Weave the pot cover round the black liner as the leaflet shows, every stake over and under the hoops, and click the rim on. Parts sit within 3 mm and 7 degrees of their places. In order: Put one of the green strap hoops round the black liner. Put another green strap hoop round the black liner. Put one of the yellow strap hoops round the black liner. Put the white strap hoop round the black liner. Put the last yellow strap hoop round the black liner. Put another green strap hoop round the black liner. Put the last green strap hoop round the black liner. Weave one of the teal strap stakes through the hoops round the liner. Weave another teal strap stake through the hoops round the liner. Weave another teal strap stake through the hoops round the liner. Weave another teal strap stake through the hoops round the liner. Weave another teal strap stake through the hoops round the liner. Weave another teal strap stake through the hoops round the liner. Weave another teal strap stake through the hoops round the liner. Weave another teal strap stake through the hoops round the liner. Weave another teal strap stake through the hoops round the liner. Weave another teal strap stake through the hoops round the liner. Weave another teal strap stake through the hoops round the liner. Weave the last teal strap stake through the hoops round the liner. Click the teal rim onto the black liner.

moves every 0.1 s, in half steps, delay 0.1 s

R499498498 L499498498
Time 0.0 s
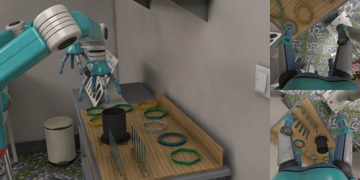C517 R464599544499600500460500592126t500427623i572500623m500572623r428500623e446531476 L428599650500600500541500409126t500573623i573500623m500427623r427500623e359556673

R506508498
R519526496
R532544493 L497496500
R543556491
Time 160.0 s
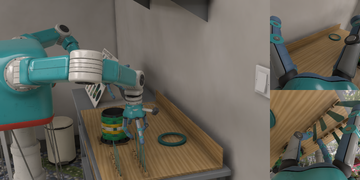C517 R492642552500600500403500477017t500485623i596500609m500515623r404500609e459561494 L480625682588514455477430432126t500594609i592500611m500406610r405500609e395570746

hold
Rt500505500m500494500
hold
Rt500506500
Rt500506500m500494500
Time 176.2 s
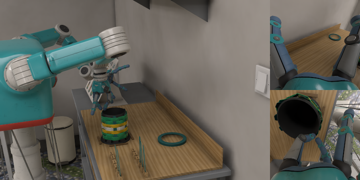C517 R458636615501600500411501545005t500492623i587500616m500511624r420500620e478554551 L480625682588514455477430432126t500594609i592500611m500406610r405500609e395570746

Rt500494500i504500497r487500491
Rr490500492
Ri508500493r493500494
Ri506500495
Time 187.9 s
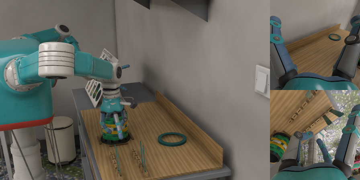C517 R474632540500600501404500473017t500485623i596500609m500515623r405500610e441553482 L480625682588514455477430432126t500594609i592500611m500406610r405500609e395570746

R512516446500508500500
R509528471
R504534489499502498500
R499536498
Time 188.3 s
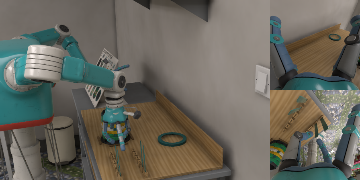C517 R476637530500600501403500477017t500485623i596500609m500515623r405500610e434554478 L480625682588514455477430432126t500594609i592500611m500406610r405500609e395570746

R498526501
hold
R499500498
hold
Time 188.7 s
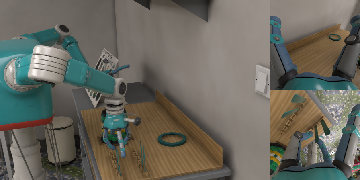C517 R476642530500600500403500477017t500485623i596500609m500515623r405500610e437555478 L480625682588514455477430432126t500594609i592500611m500406610r405500609e395570746

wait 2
R493496500t500504500m500497500
R487496499t500505500m500496500
R490498500t500505500m500496500
Rt500505500m500495500
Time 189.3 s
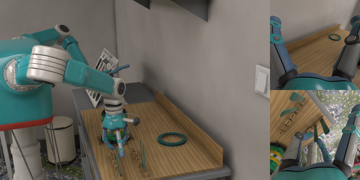C517 R475642530500600500403500478012t500487623i596500609m500513623r405500610e436555478 L480625682588514455477430432126t500594609i592500611m500406610r405500609e395570746

Rt500505500m500495500
Rt500505500m500495500
Rt500505500m500495500
R499494498t500504500m500495500
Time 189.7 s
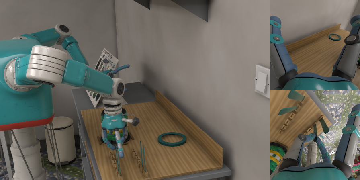C517 R474642530500600500403500478002t500493623i596500609m500508623r405500610e436555478 L480625682588514455477430432126t500594609i592500611m500406610r405500609e395570746

R499474498t500502498m500497498r499500499
R497452502500502500500t500505496i498500502m500492494r501500501
R497440522500510500500t500506496i495500504m500491494r504500503
R499436543500522500500i494500505r505500504
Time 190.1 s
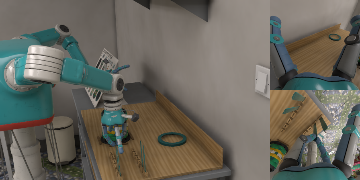C517 R474637530500600500402500478000t500495623i596500609m500506623r405500610e433554477 L480625682588514455477430432126t500594609i592500611m500406610r405500609e395570746

R501442569500534500500t500506497i494500505r505500504e543484528
R500450587501544502500i495500504r505500504e562478544
R500452594501548502500i495500504r505500504
R500454594500548500500i497500502r503500502
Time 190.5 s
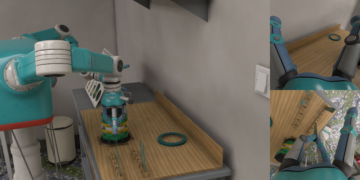C517 R475624544500600500400500502000t500496623i590500614m500506623r411500614e442551483 L480625682588514455477430432126t500594609i592500611m500406610r405500609e395570746

R499454593500548500500
R500452594501548502500
R500452594501548502500
R500454594500548500500e543464582
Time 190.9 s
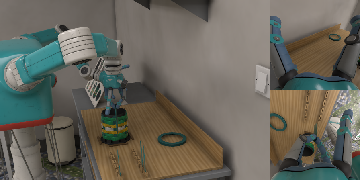C517 R476615565500600500407500538000t500496623i584500618m500506623r416500618e456545497 L480625682588514455477430432126t500594609i592500611m500406610r405500609e395570746

R500458594502548499500e537464587
R498464596502548499500e532470588
R499476593501544502500e528478589
R500488584501540502500
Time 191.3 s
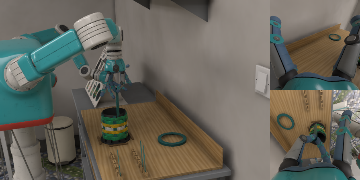C517 R476606586500600500427500569000t500496623i584500618m500506623r417500619e465538516 L480625682588514455477430432126t500594609i592500611m500406610r405500609e395570746

R500504557502528499500
R497514527502514499500
R498512507
hold
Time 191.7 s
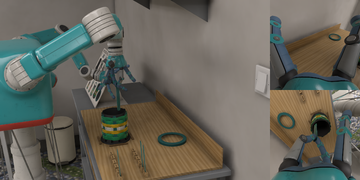C517 R477607600500600500444500583000t500496623i584500618m500506623r417500619e469536529 L480625682588514455477430432126t500594609i592500611m500406610r405500609e395570746

R498498501
hold
R499498498
R502504493
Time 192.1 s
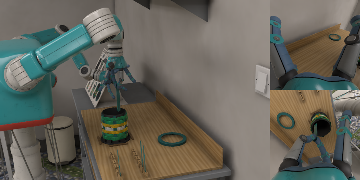C517 R477607600500600500444500583000t500496623i584500618m500506623r417500619e469537530 L480625682588514455477430432126t500594609i592500611m500406610r405500609e395570746

R506508491499500498500
R506510491
R504510492497502500500
R502514496
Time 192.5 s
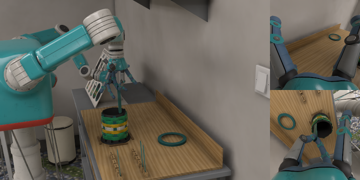C517 R478609598500600500444501583000t500496623i584500618m500506623r417500619e470538529 L480625682588514455477430432126t500594609i592500611m500406610r405500609e395570746

R500518500
R499524498503500500500
R499530498504500502500
R499530498500500500500
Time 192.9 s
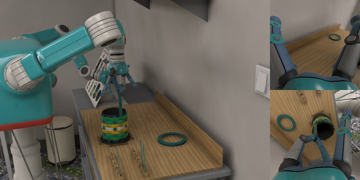C517 R478614598500600499444501583000t500496623i584500618m500506623r417500619e471540529 L480625682588514455477430432126t500594609i592500611m500406610r405500609e395570746

R497530500496500498500
R498530501500500500500
R497530500504500502500
R499530498502500499500
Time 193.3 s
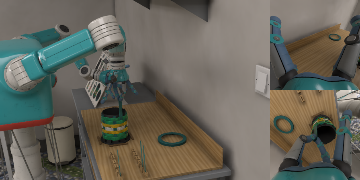C517 R478621598500600499444501583000t500496623i584500618m500506623r416500618e473543530 L480625682588514455477430432126t500594609i592500611m500406610r405500609e395570746

R500530500498500497500
R498530501500500500500
R499530498504500502500
R499530498500500500500
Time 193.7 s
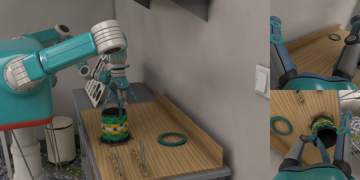C517 R478629598500600499444501583000t500496623i584500618m500506623r416500618e474547531 L480625682588514455477430432126t500594609i592500611m500406610r405500609e395570746

R497528500496500498500
R498520501
R500512500
R499504498
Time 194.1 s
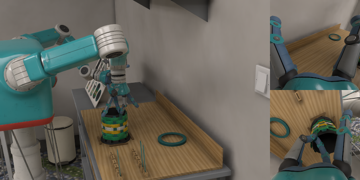C517 R478635598500600498444502583000t500496623i584500618m500506623r416500618e476550533 L480625682588514455477430432126t500594609i592500611m500406610r405500609e395570746

hold
hold
hold
hold
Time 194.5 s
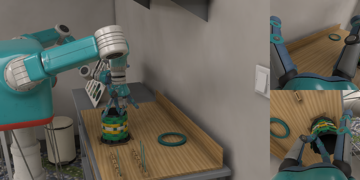C517 R478636598501600499444502583000t500496623i585500618m500506623r416500618e476551533 L480625682588514455477430432126t500594609i592500611m500406610r405500609e395570746

hold
Rt500504498i501500499m500494497r498500499
Rt500502499i501500500m500498499r499500500
Rt500499500m500501500
Rt500498500i501500499m500502500r501500500
Rt500497500m500504500
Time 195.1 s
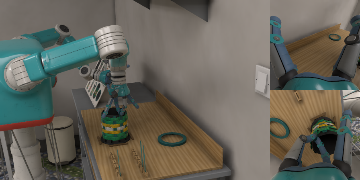C517 R478636598501600499444502583000t500495623i584500618m500507623r416500618e476551533 L480625682588514455477430432126t500594609i592500611m500406610r405500609e395570746

Rt500496500i499500501m500505500
Rt500492500i505500496m500509500r495500497
Ri509500494m500510501r490500493
Ri506500496m500510501
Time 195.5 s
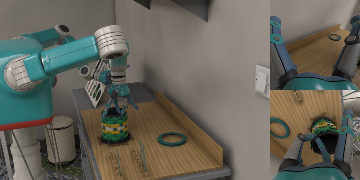C517 R478636598501600499444502583007t500490623i586500617m500511622r419500620e476551533 L480625682588514455477430432126t500594609i592500611m500406610r405500609e395570746

Ri505500496m500502501r489500492
Rt500499500r491500493
Ri505500496m500497500
Ri505500495r494500495
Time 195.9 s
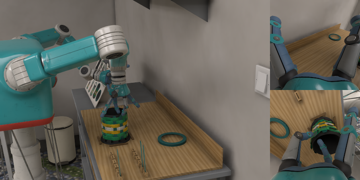C517 R478636598501600499444502583019t500485623i591500613m500518623r409500613e476551533 L480625682588514455477430432126t500594609i592500611m500406610r405500609e395570746

Rr497500497
hold
R499494498i503500497
R499476498i503500497e493480498
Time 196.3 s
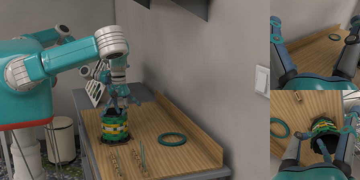C517 R478636598501600499444502583017t500485623i593500611m500516623r405500609e476551533 L480625682588514455477430432126t500594609i592500611m500406610r405500609e395570746

R501458492500496500500e489474488
R510464463500480500500 L497496500
R519482431500462500500
R525496409500452500500
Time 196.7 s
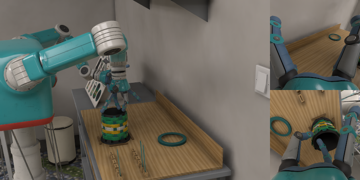C517 R479630595501600499439501579017t500485623i593500612m500516623r404500609e474547529 L480625682588514455477430433126t500594609i592500611m500406610r405500609e395570746

R529502401500446500500
R528504400500444500500
R528504400500444500500
R528502400500444500500e454506427
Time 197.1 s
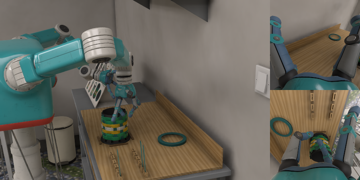C517 R485630574501600500413501550017t500485623i593500612m500516623r404500609e467549509 L480625682588514455477430432126t500594609i592500611m500406610r405500609e395570746

R528502400500444500500e451504434
R529502401500444500500
R529504401497446500500
R526506411499450498500
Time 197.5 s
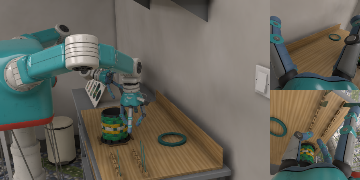C517 R491631551500600500400500510017t500485623i593500612m500516623r404500609e456551494 L480625682588514455477430432126t500594609i592500611m500406610r405500609e395570746

R521508427500458500500
R513520453500474500500
R506532478500488500500
R502538493
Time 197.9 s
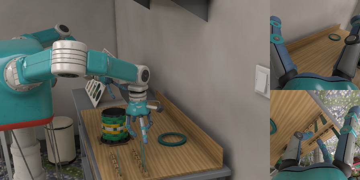C517 R496635535500600501402500480017t500485623i593500612m500516623r404500609e449554487 L480625682588514455477430432126t500594609i592500611m500406610r405500609e395570746

R500534500
R498518501499500498500
R497504500
hold
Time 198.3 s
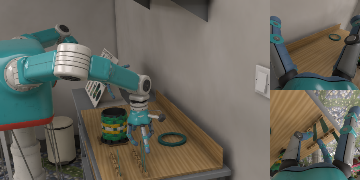C517 R496642535500600500402500478017t500485623i593500612m500516623r404500609e451556488 L480625682588514455477430432126t500594609i592500611m500406610r405500609e395570746

hold
Rt500504500m500496500
Rt500505500m500495500
Rt500505500m500495500
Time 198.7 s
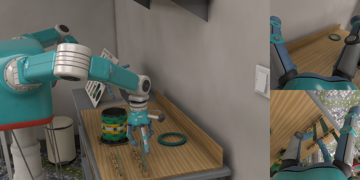C517 R496642535500600500402500478012t500488623i593500612m500513623r404500609e451556488 L480625682588514455477430432126t500594609i592500611m500406610r405500609e395570746

Rt500505500m500495500
Rt500505500m500495500
Rt500505500m500494500
Rt500505500m500494500
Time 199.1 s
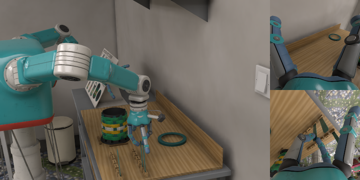C517 R496642535500600500402500478003t500493623i593500612m500509624r404500609e451556488 L480625682588514455477430432126t500594609i592500611m500406610r405500609e395570746

Rt500501499m500497499
Rt500504497i502500498m500493495r502500502
Rt500506496i499500500m500491494r505500504
R500494500i497500502
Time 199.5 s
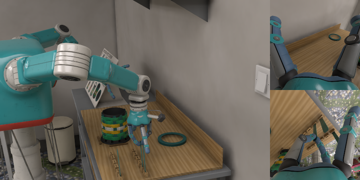C517 R496642535500600500402500478000t500494623i592500612m500506623r405500609e451556488 L480625682588514455477430432126t500594609i592500611m500406610r405500609e395570746

R500472500i497500502r505500504
R498448504500498500500i498500501r505500504
R491438524500492500500r505500504
R484436549500484500500r506500504e506476515
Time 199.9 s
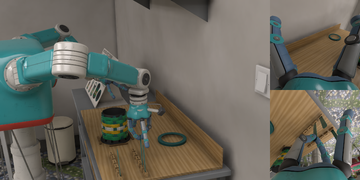C517 R496634536500600500403500477000t500495623i585500618m500506623r410500614e450554487 L480625682588514455477430432126t500594609i592500611m500406610r405500609e395570746

R479440575500476500500i503500498r506500504
R473446592500472500500
R473452595498470501500i503500498r505500503
R474452596500470500500
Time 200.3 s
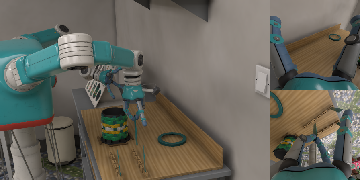C517 R492622553500600500409500459000t500495623i585500618m500506623r416500618e454550492 L480625682588514455477430432126t500594609i592500611m500406610r405500609e395570746

R472452597500470500500
R471452596500470500500e537474567
R473452595500470500500t500506497r502500501e533470572
R472454597501470502500e530472577
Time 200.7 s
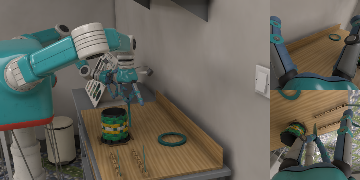C517 R486611577500600500423500437000t500495623i585500617m500506623r419500620e464543510 L480625682588514455477430432126t500594609i592500611m500406610r405500609e395570746

R472462600501470502500
R472470600500470500500
R472480603500470500500
R470490604500470500500
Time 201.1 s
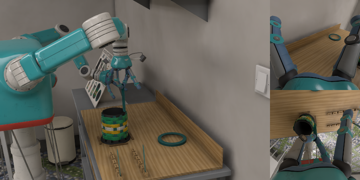C517 R481605597500600499437499422000t500495623i585500617m500506623r421500620e469540524 L480625682588514455477430432126t500594609i592500611m500406610r405500609e395570746

R472496600502472499500
R475498591502474499500e506500585
R482506560502482499500e502502560
R490514530500490500500
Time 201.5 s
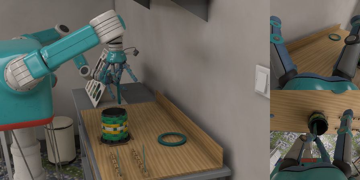C517 R476605618500600500454500411000t500495623i585500617m500506623r421500620e473540545 L480625682588514455477430432126t500594609i592500611m500406610r405500609e395570746

R496512508
R498504501
hold
R497498500502500499500
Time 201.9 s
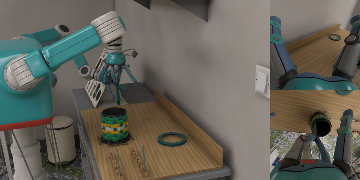C517 R476607620500600499457499410000t500495623i585500617m500506623r421500620e473541549 L480625682588514455477430432126t500594609i592500611m500406610r405500609e395570746

hold
R499496498
hold
hold
R502506506500502503500
